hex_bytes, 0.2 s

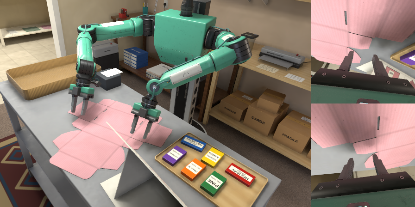R -327 650 896, -14 87 -48, 90 -9 -43, 50. L -33 646 754, -27 86 -42, 90 7 -43, 50. Base. Camera 1528, 3 55 84, 100 -6 0

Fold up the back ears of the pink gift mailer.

7FC80D8068008008008B98078108048008008008B9800800800
